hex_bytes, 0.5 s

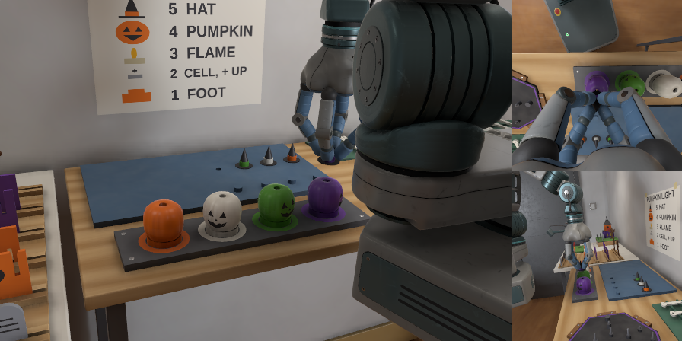R 128 253 713, 0 100 0, -92 0 38, 12, tips 0 -15 157, 15 0 156, 0 15 156, -15 0 156. Camera 377, 2 38 92, 100 -4 0

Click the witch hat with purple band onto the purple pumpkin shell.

80080F94F800800800FFF800800800800800800800800800800800800
